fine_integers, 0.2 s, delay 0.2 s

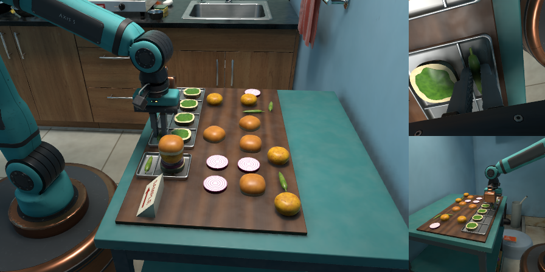R 505 -53 34, 0 0 -100, -100 -2 0, 12. Base. Camera 712 -794 518, -10 83 -55, 99 11 -1
50469,-5325,3393,22390,-22025,10,1197,0,0,0

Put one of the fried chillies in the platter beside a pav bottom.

50456,-5352,3376,22389,-22032,15,2697,11,-9,2
